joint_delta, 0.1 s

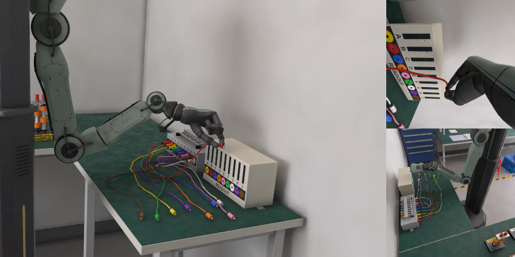R joints 38 3 121 -30 -57 -31, 447 -447 198, -16 -81 -56, 90 -35 25, 0, tips 19 45 148, 21 70 150, 9 54 76, -14 52 68. Torso joints 639. Base. Camera -918 -1265 663, 80 54 -26, 58 -81 8

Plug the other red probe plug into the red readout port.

R493520470522526497500t502514495i502485495m500500500r500500500 B500500500
